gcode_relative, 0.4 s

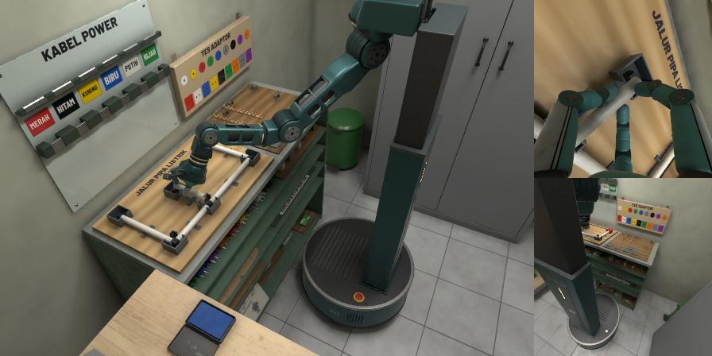R 519 474 926, 57 2 -82, 44 -85 28, 25, tips 0 -18 152, 23 13 152, -16 9 149. Base. Camera -241 1107 1823, 40 -61 -68, -86 -50 -6

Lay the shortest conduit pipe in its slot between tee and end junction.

G91 G1 X0.1 Y-0.2 Z-9.9 A0.0 B0.0 C0.0 S9.8
